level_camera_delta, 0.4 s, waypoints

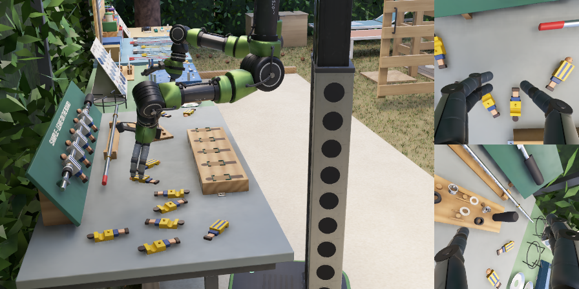R -261 518 2083, -68 71 19, -54 -66 51, 126, tips 0 -75 146, 12 74 147, -12 74 147. L -240 593 1414, -23 97 -7, 3 8 100, 45, tips 0 32 146, 12 -31 147, -12 -31 147. Base. Camera 1514, -1 35 94, 100 3 0

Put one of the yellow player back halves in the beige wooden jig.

R500500500500500500500t500500500i500500500m500500500 L587530436515435478501t500500500i500500500m500500500 B500500500
